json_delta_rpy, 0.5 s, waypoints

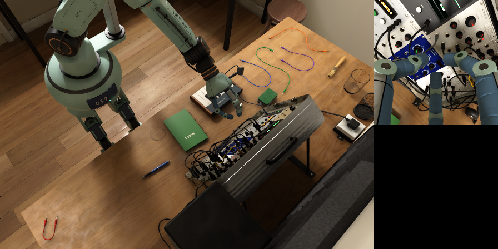R 582 273 260, 82 -1 -57, 24 -91 35, 23, tips 0 -20 147, 17 10 147, -17 10 147. Base. Camera 880 -187 1099, -39 31 -87, 66 75 -3

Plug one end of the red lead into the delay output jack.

{"arm": {"position": {"x": -8.0, "y": 0.1, "z": 4.5}, "rotation": {"roll": -0.1, "pitch": 0.2, "yaw": -0.1}, "grip": 0.17, "index": {"index_x": 0.0, "index_y": 0.1, "index_z": 0.0}, "middle": {"middle_x": -0.4, "middle_y": -0.4, "middle_z": 0.0}}}
